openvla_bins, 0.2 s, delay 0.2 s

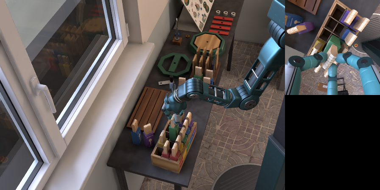R 145 104 1638, 3 65 76, 92 28 -27, 16, tips 0 -20 152, 13 7 151, -12 7 151. Base. Camera 1527, -9 -68 -73

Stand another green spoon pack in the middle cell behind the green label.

128 130 131 128 128 128 2 128 128 128 128 128 128 128 128 128 128 128 128
